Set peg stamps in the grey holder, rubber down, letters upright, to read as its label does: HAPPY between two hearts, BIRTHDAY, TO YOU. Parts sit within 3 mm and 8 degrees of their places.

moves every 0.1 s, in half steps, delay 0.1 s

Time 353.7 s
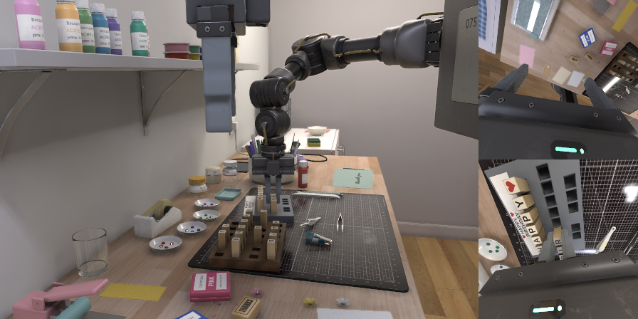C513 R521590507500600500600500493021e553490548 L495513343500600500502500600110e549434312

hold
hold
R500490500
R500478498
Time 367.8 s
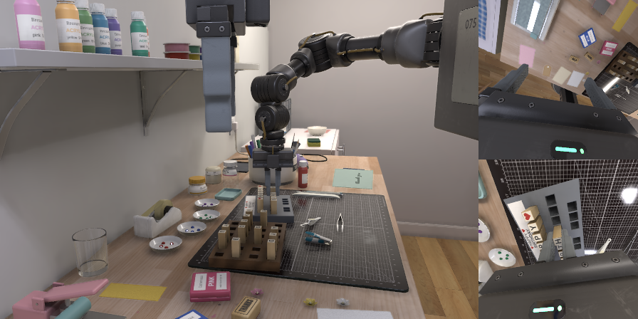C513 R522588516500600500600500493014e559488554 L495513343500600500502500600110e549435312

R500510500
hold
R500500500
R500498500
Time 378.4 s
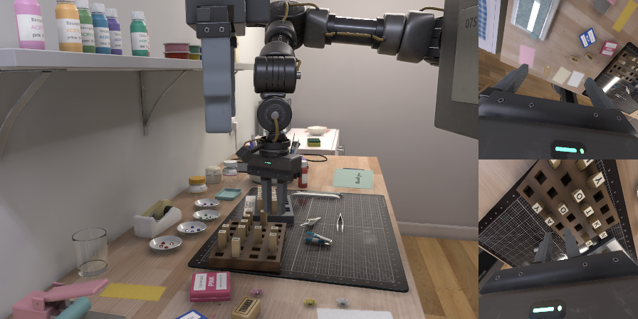C513 R517578453500600501415500553024e529474504 L495514343500600500502500600110e549434312

R498518478500438500500
R500516492500468500500
R500508498
hold
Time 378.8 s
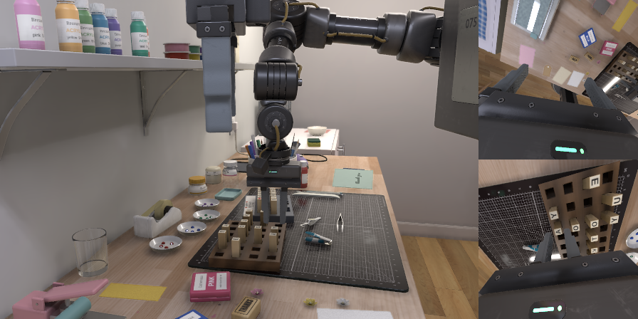C513 R517581449500600501402500518024e527474496 L495513343500600500502500600110e549434312

R500500500500500500500
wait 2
R502516500
R502532500
R500540500
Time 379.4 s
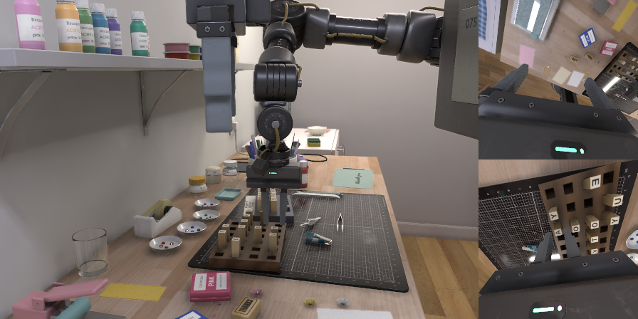C513 R517582449500600500402500518024e527475496 L495513343500600500502500600110e549434312

R500536500
R500524500
R502512500500500500486
hold
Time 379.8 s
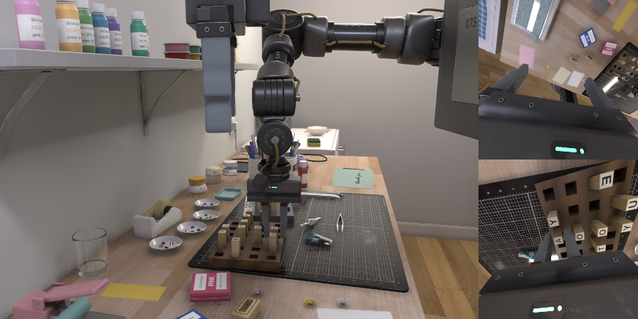C513 R517589449500600501402500518024e526481495 L495513343500600500502500600110e549434312

hold
hold
R500498500
R500492500500500500496
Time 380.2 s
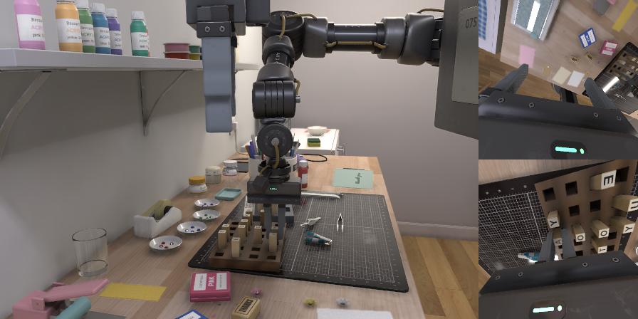C513 R517590449500600500402500518014e526481495 L495513343500600500502500600110e549434312

R500480502500500500505
R500454502
R500430504500502500500
R502420522500520500500
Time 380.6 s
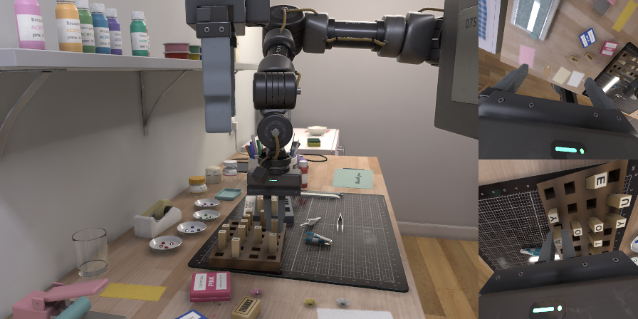C513 R517583449500600500402500518014e526478496 L495513343500600500502500600110e549434312

R505426548500542500500e521446556
R506452576500570500500e528462581
R506480596500592498500e532486593
R508496604500604498500
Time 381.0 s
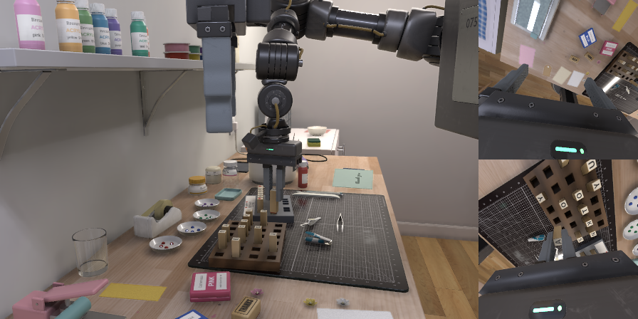C513 R518571460500600500415500552014e530467507 L495513343500600500502500600110e549434312

R506498604500608500500
R508500602500608500500
R508500602500608500500
R508500602502608500500e552506581
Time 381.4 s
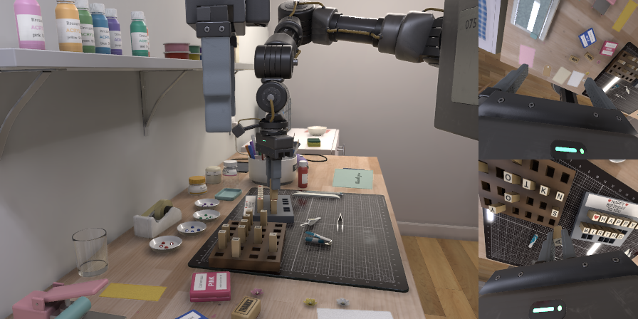C513 R519571481500600499474501597014e539470527 L495513343500600500502500600110e549435312

R506500602502608498500e554504575
R506500602500608498500e560508575
R508500602500606500500e561510569
R508500602502608500500
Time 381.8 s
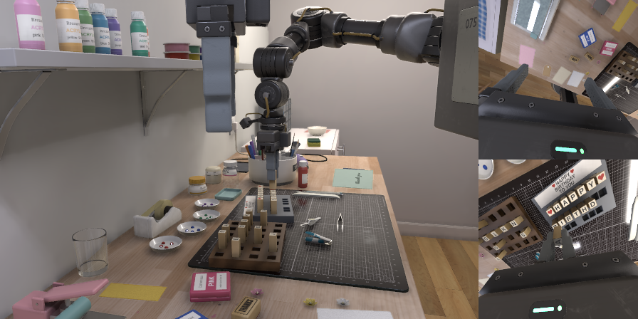C513 R520571502500600499548500587014e550471544 L495513343500600500502500600110e549434312

R506500596502608500500
R506502586500608500500
R506506574500602500500
R505512552500584500500
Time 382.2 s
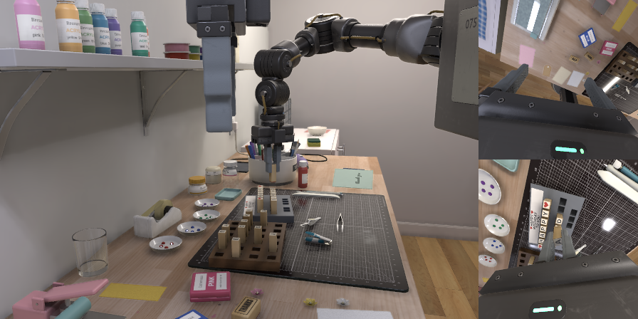C513 R522571521500600499595500530014e563475556 L495513343500600500502500600110e549435312

R503516530502560500500e510506508
R500514512502534500500e500500500
R498506504e498500498
Re500502500
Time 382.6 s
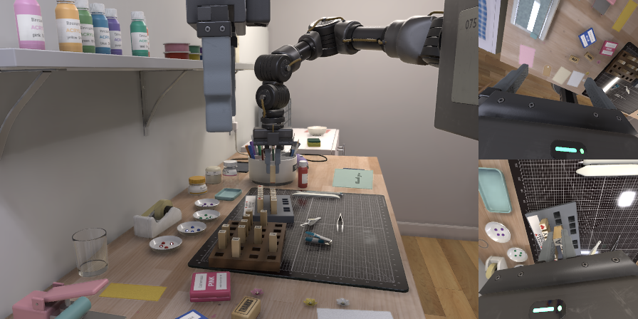C513 R522574527500600500600500493014e566477559 L495513343500600500502500600110e549435312

hold
hold
R500512496
R500528494
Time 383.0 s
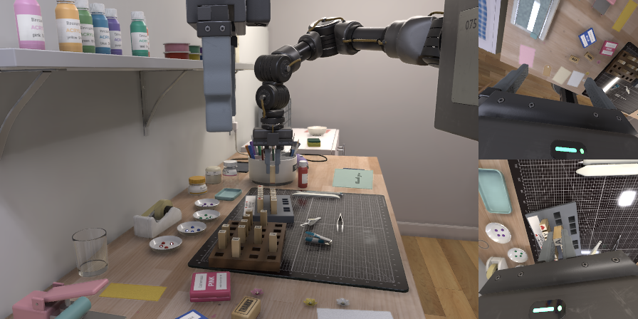C513 R522574527500600500600500493014e566477559 L495513343500600500502500600110e549435312

R500546494
R500556498e490544496
R500556500e494548498
R502546502e496534498
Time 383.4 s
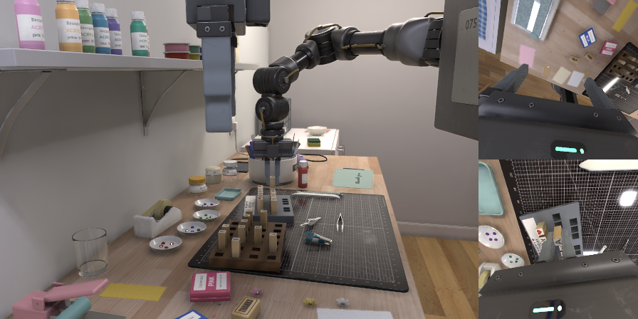C513 R522583526500600501600500493014e564482558 L495513343500600500502500600110e549435312

R502532500
R500520500500500500510
hold
R500504500
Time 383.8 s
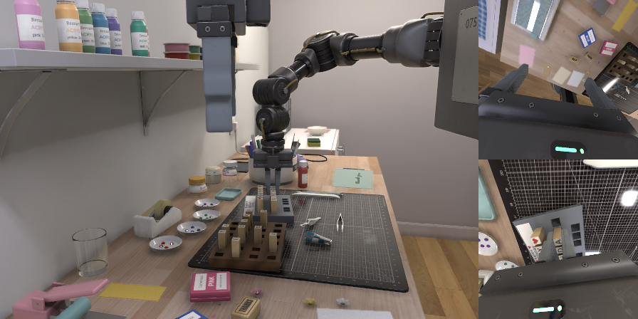C513 R522590526500600500600500493014e563487557 L495513343500600500502500600110e549434312

hold
R500498500
R500490500
R500480498
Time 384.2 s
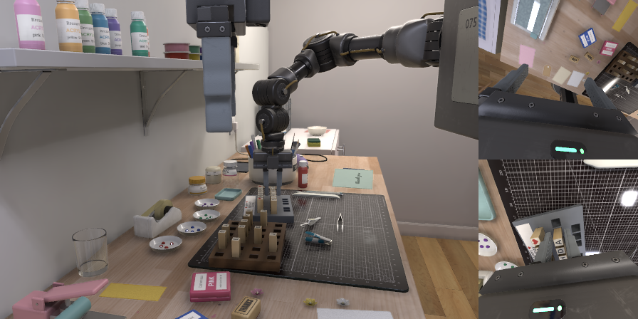C513 R522590526500600500600500493024e563488557 L495513343500600500502500600110e549434312

R500458496
R496438488500496500500
R483442460500480500500
R471462433500458500500
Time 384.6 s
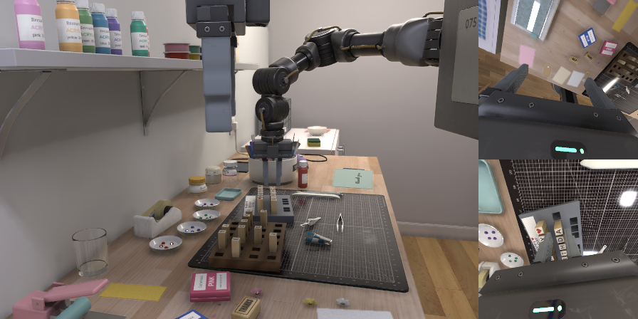C513 R522581525500600500600500495024e564484558 L495513343500600500502500600110e549434312

R460482415500430500500e435478443
R458494409500406500500e429482432
R460500409500396500500e432486429
R460500409500392500500e434488423
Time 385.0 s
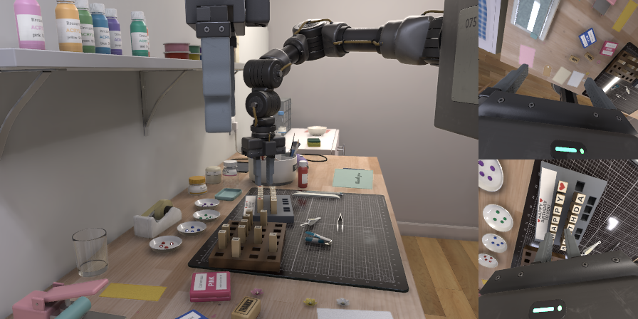C513 R514577507500600500588500547024e553479548 L495513343500600500502500600110e549434312

R460500409500392500500
R460498409500392500500
R460500409500392500500
R460500409498392502500e454486413
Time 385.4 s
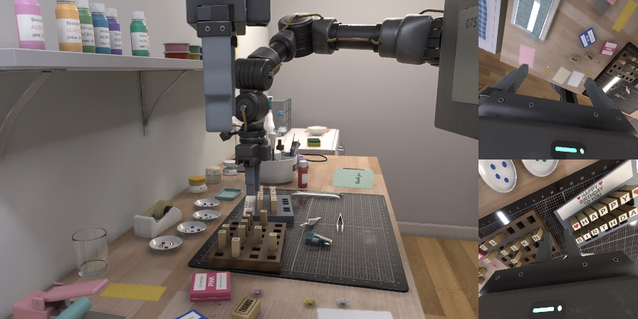C513 R506577489501600501532499595024e540477532 L495513343500600500502500600110e549434312

R460500409498392502500
R460500411500392502500
R460500411500390500500
R462500415500392500500e474500411
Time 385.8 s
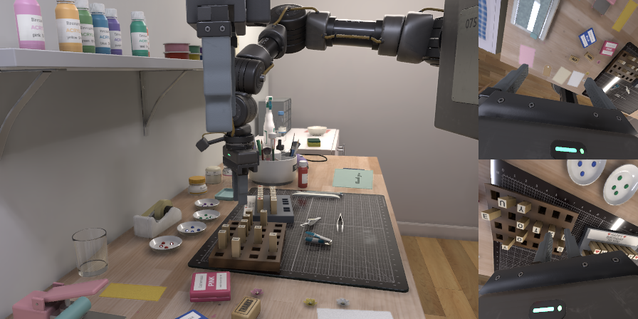C513 R497577470500600500457500590024e531475513 L495513343500600500502500600110e549434312

R466504425500392500500e480504418
R473510439498396500500e485518434
R481514458498416502500e491516458
R489518476498440502500e495512474
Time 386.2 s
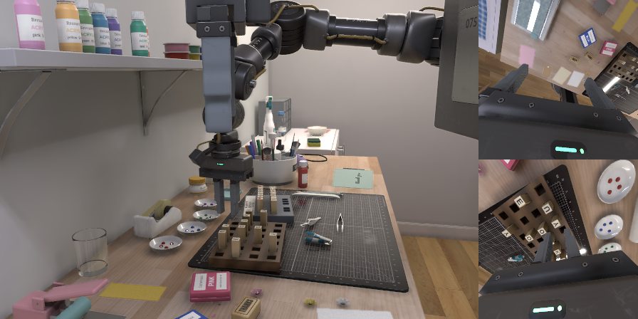C513 R491578456501600500408501538024e527476496 L495513343500600500502500600110e549434312

R496516490500466500500e498506486
R500508498500488500500
hold
hold
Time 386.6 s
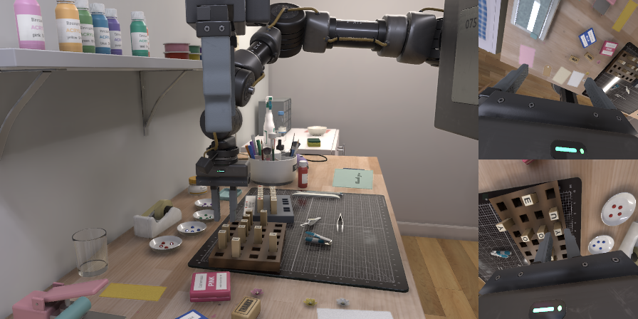C513 R490581454500600500402500518024e526478492 L495513343500600500502500600110e549434312

hold
R500516500
R500532500e498534498
R500542500e496546504
R500538500e496538502
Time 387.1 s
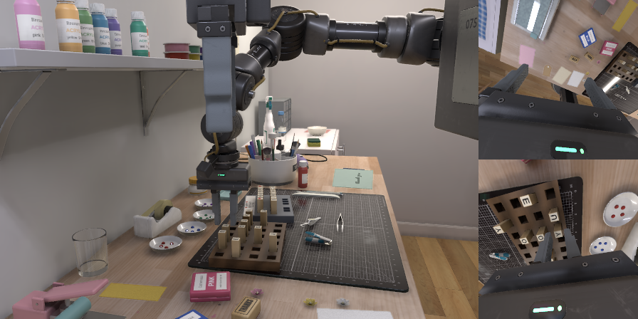C513 R490584454500600500402500518024e526481492 L495513343500600500502500600110e549435312

R500524502e498522500
R502512500500500500486
hold
hold
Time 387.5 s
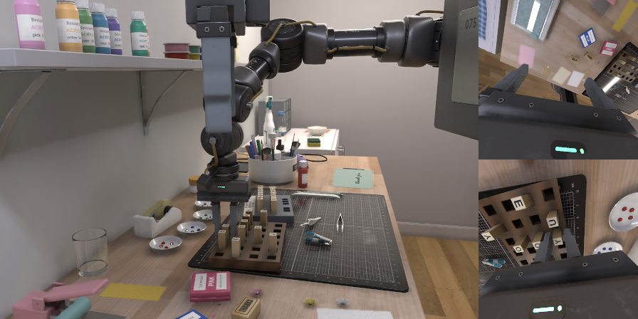C513 R490590454500600500402500518024e525486492 L495513343500600500502500600110e549435312

hold
hold
hold
R500498500500500500496
R500490500500500500505
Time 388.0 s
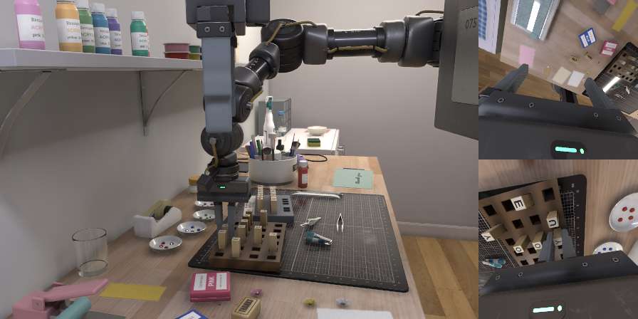C513 R490590454500600500402500518014e525486492 L495513343500600500502500600110e549435312

R500478500
R502452502
R504428506500502500500
R511416528500520500500
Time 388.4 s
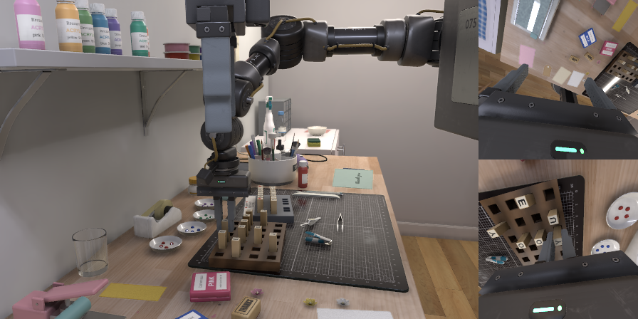C513 R490585454500600500402500518014e526483493 L495513343500600500502500600110e549435312

R523426554500542500500
R534454581500570500500
R540480595500594498500
R542498601500606498500
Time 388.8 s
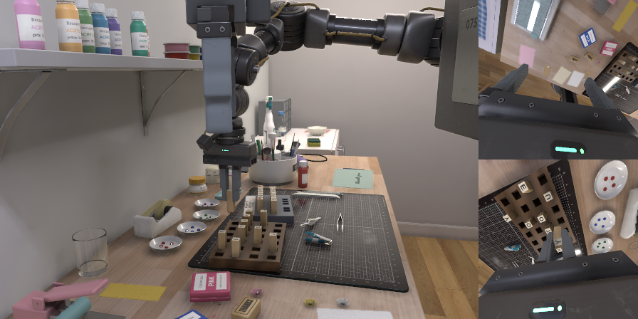C513 R494571463499600500410499544014e529474506 L495513343500600500502500600110e549435312

R542500603500608498500e542510601
R542500603500608498500e548506597
R542498601500608498500
R542500601502608500500
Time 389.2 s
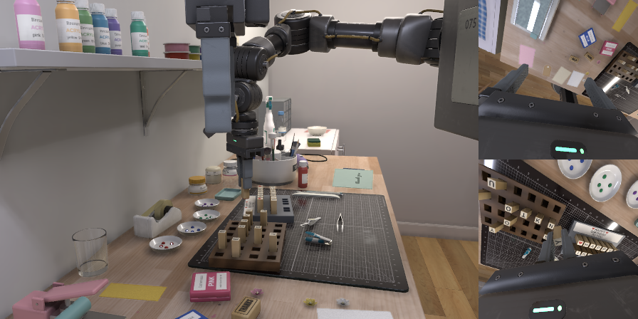C513 R503571484500600500465500594014e538476527 L495513343500600500502500600110e549435312

R542500601502608500500
R542500601500608500500
R544500601500608498500e570508575
R542500599500608498500e567490563
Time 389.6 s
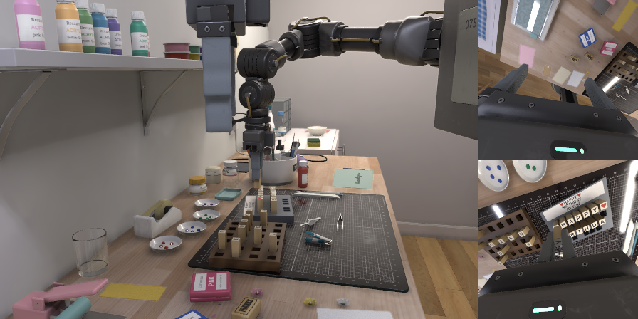C513 R511570505500600500539500592014e550479545 L495513343500600500502500600110e549435312

R540500595500608498500e567492557
R536502585500608500500e565502551
R530506573502604500500
R521512552502586500500
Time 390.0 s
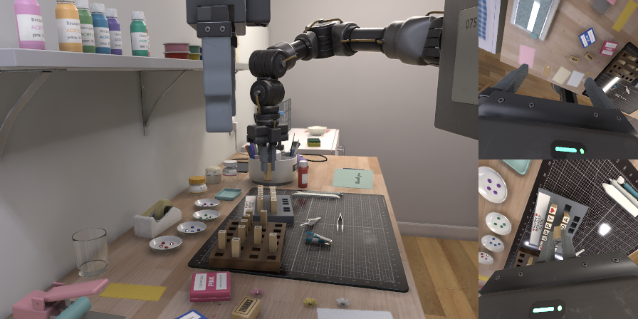C513 R520571524500600499592500539014e565479558 L495513343500600500502500600110e549435312

R513516530500560498500
R506514514500532500500
hold
R500502500
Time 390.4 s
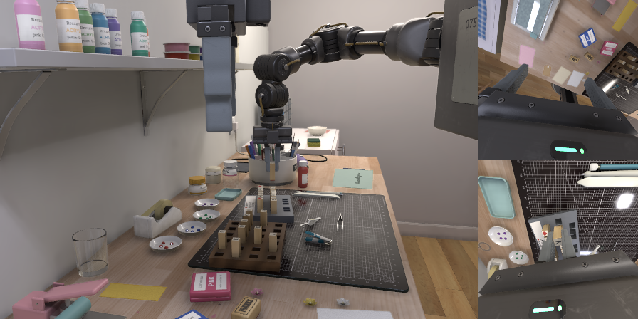C513 R523573532500600500600500494014e570481562 L495513343500600500502500600110e549435312

R500500498500500500500
hold
hold
hold
R500512498
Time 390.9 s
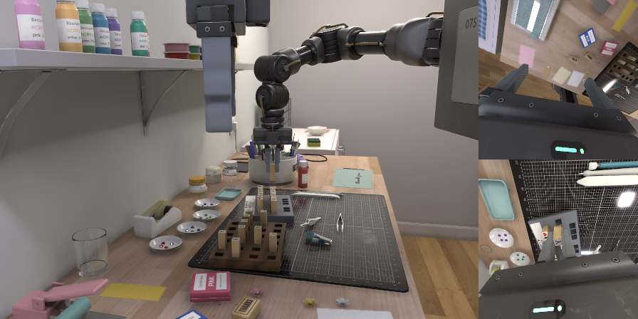C513 R523574532500600500600500493014e570482562 L495513343500600500502500600110e549435312

R500526496
R500546496
R500556496
R500556498
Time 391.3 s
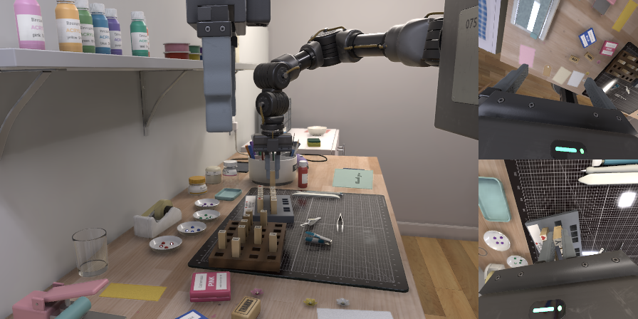C513 R523580531500600500600500493014e569484561 L495513343500600500502500600110e549435312

R500546500
R502532500
R500520500500500500510
R500510500
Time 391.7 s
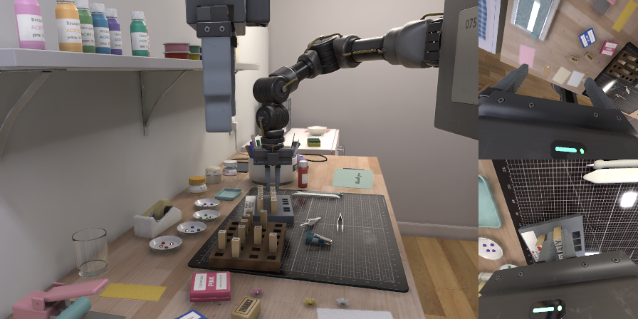C513 R523589531500600500600500493014e567489560 L495513343500600500502500600110e549435312

hold
hold
hold
R500492500
R500482500
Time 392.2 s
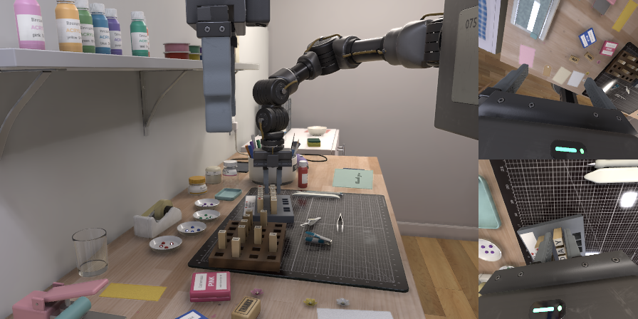C513 R523590531500600500600500493024e567490560 L495513343500600500502500600110e549435312

R500458496e504472504
R498440490500496500500
R489442464500480500500
R481460436500460500500
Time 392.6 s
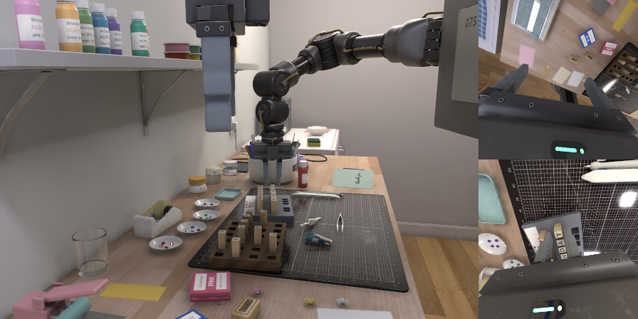C513 R522583530500600500600500494024e567485560 L495513343500600500502500600110e549434312

R472480417500430500500
R472494413500406500500
R472500411500394500500e437486443
R474500413500392500500e437484437
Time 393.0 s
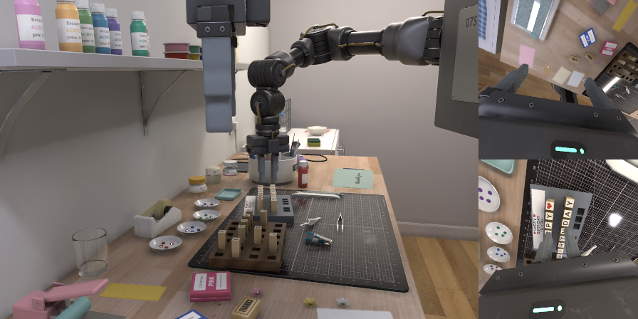C513 R518577515500600500592500538024e558482553 L495513343500600500502500600110e549434312

R472498411500392500500e439486433
R472498411500394500500e443488431
R472500411500394500500e444490425
R472500411498392500500e450488427
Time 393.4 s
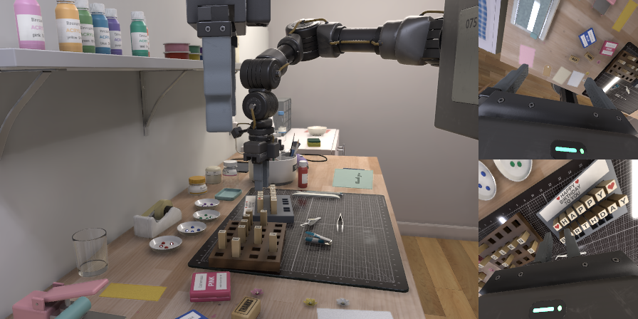C513 R512577497500600500541499591024e545480539 L495513343500600500502500600110e549435312

R474500411498390500500e452486419
R474500413500392502500
R472498413500392502500
R472500417500392500500
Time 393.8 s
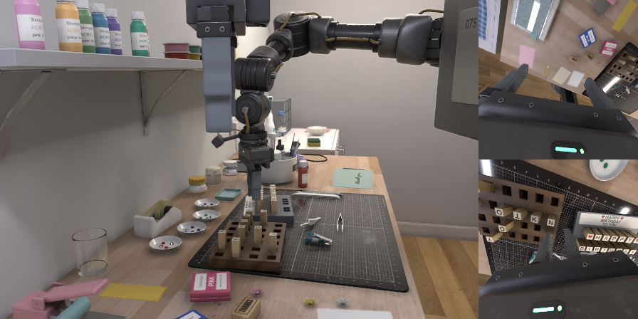C513 R506577479500600500466500594024e535477523 L495513343500600500502500600110e549435312

R476504424498392500500
R481510438498396500500
R489516458498414502500
R493518476500440502500e491498466
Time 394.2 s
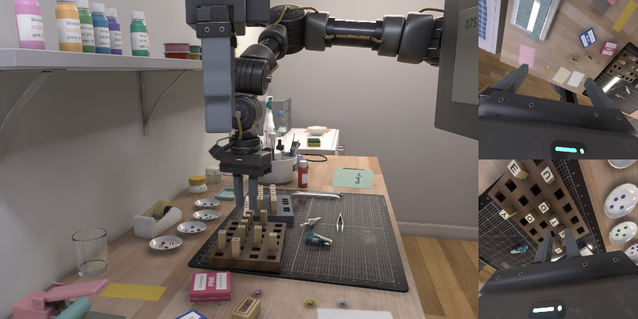C513 R501578464501600500411500545024e529476507 L495513343500600500502500600110e549435312

R498514492500468500500
R498508498500488500500
hold
hold
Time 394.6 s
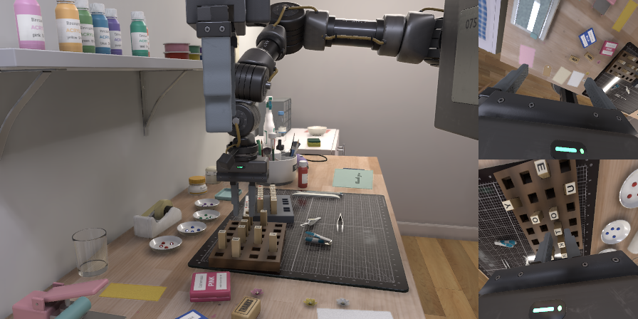C513 R500581460500600500402500518024e528476502 L495513343500600500502500600110e549435312

hold
R500516500
R500532500
R502540500
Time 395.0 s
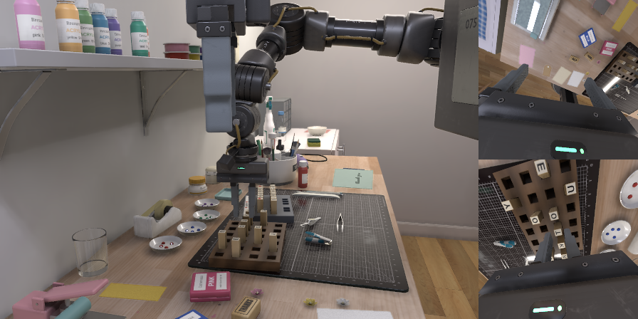C513 R500582460500600500402500518024e528477502 L495513343500600500502500600110e549435312

R500536500
R500524500
R500512500500500500486
hold
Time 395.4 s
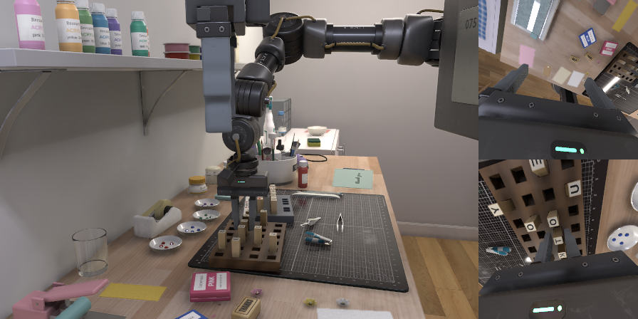C513 R500589460500600500402500518024e527482501 L495513343500600500502500600110e549435312

hold
hold
hold
hold
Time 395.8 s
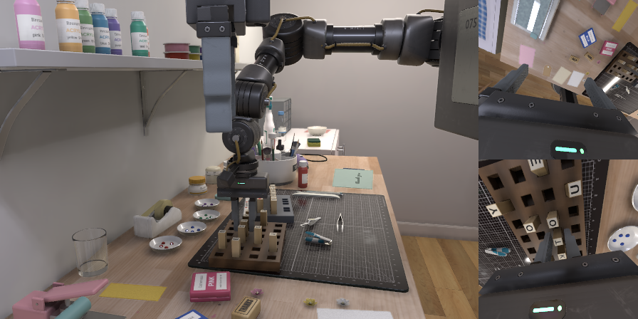C513 R500590460500600500402500518018e527482501 L495513343500600500502500600110e549435312

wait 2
R500498500500500500496
R500494500500500500505
R502486500
R502468500
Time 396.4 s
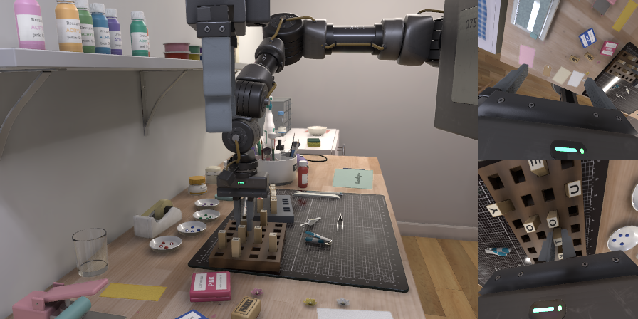C513 R500589460500600500402500518014e527482501 L495513343500600500502500600110e549435312

R500448502500504500500
R504436506500520500500
R508432512500540500500
R519442526500570500500
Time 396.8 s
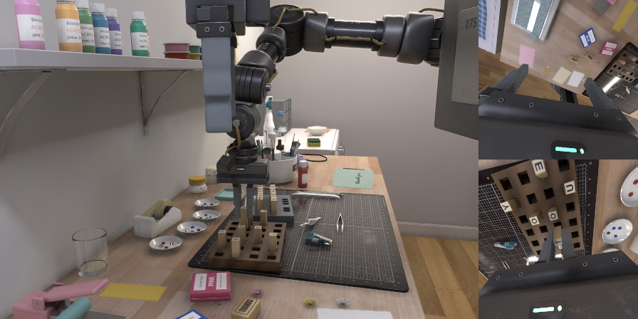C513 R501580461500600500403500523014e528476504 L495513343500600500502500600110e549435312

R529456541500594498500e521478556
R537476553500604498500
R539490557500608500500
R543498561500610500500
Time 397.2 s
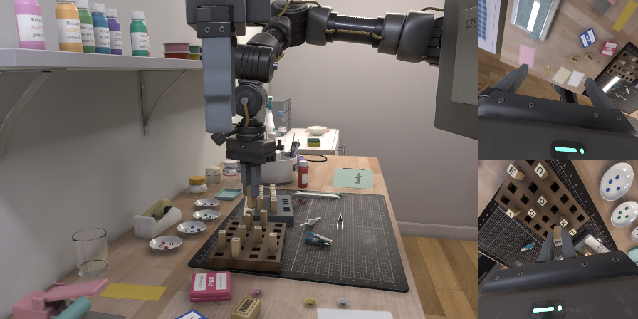C513 R506571468500600500432500573014e532471514 L495513343500600500502500600110e549435312

R543500559500608498500
R543500559500608498500e533508563
R541500559500608498500e535508559
R541500561502610500500e539510563
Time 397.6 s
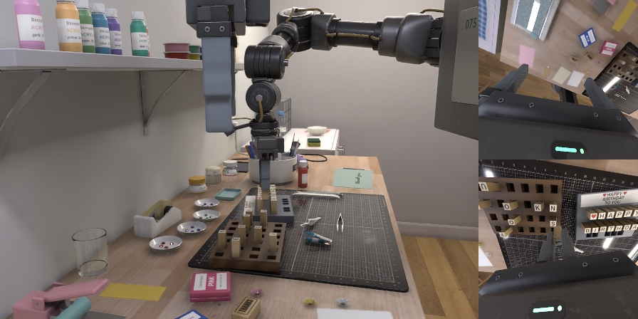C513 R514571480500600500502500600014e539474529 L495513343500600500502500600110e549435312

R543500561502608500500e543510563
R541500559500608500500e545508557
R541502555500610498500e545508555
R535504549500608498500e539510543
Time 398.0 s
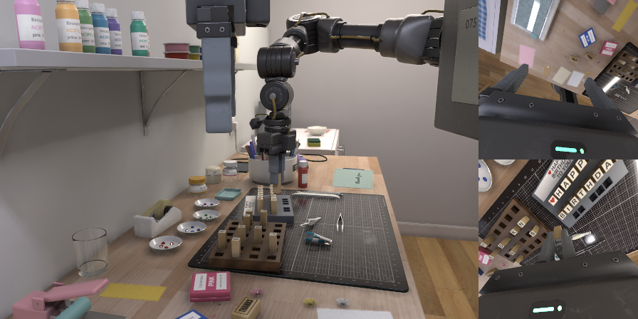C513 R523571493499600500571500571014e548476542 L495513343500600500502500600110e549435312

R529508541500604498500e535512537
R519512528500584500500e525510527
R512514516500562500500
R506512506500532500500
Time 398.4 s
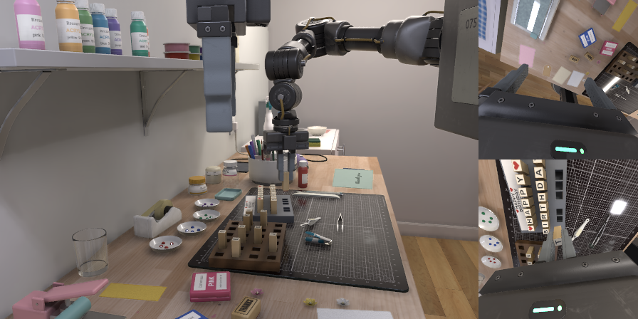C513 R529572501500600500600500508014e555478550 L495513343500600500502500600110e549434312

R502508500500512500500
hold
hold
hold
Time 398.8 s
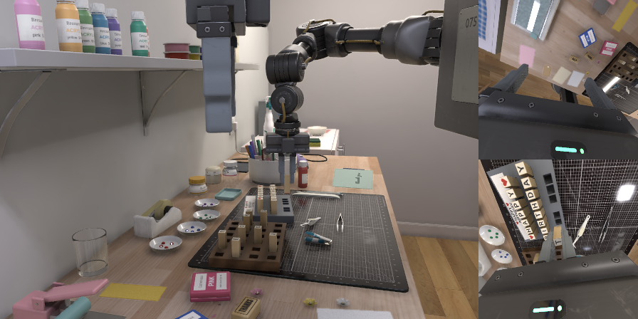C513 R530574502500600500600500493014e556479551 L495513343500600500502500600110e549434312

R500512498
R500526496
R500544496
R500556498
